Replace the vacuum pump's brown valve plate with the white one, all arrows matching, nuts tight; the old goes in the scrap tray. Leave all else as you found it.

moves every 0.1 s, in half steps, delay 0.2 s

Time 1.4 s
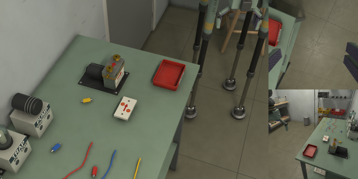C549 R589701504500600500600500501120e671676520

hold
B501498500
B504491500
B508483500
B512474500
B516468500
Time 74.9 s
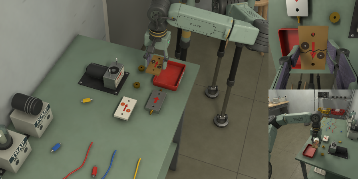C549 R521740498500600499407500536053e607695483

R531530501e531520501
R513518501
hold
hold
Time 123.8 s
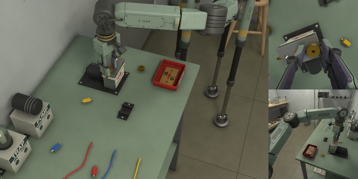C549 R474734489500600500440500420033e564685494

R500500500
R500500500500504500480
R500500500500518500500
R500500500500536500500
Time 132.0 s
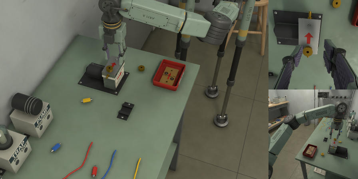C549 R481725494499600499598500479045e567690490

R553526540502394499500e552484494
R550534539502392499500e548500490
R549540537502390499500e543512488
R546546534502392499500e537520486
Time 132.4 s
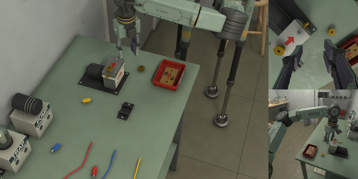C549 R493728503500600499584501554045e580686488

R537556529502398499500e534518487
R529562522500408500500e523532483
R516554512500434500500e513532485
R507542506502458499500e508518492
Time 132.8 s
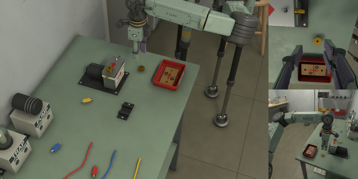C549 R502738510500600499523501597045e588688486

R503524501502480499500
R501510502500494500500
hold
R500500500
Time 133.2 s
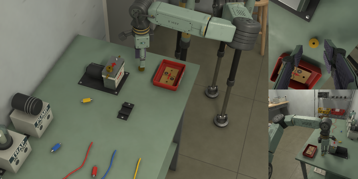C549 R505747512501600500488500599045e590693484

hold
R500520500
R500546500
R500554500
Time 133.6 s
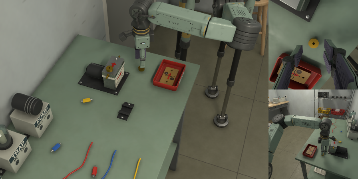C549 R505748512500600500488501599045e590693484

R500542500
R500522500
R500508500
hold
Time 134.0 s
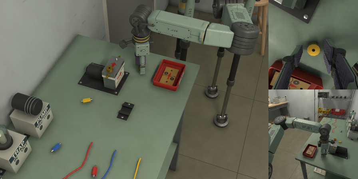C549 R505757512500600500488500599045e590696483

R500500500500500500477
hold
R500500500
hold
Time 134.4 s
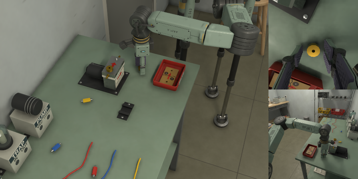C549 R505758512500600500488500599044e590697482

hold
hold
hold
hold
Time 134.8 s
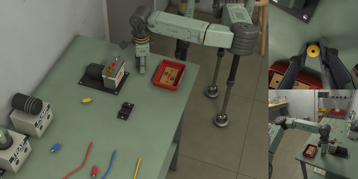C549 R505758512500600500488500599025e590697482

R500500500500500500496
hold
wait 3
R500478500500486500500
R500452500500468500500
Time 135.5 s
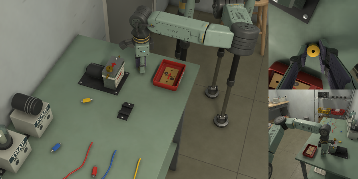C549 R505758512500600500488500599024e590697482

R496434500500438500500e498472510
R492430497500412500500e491478509
R485436496500400500500e484484507
R482440493500396500500e481480511
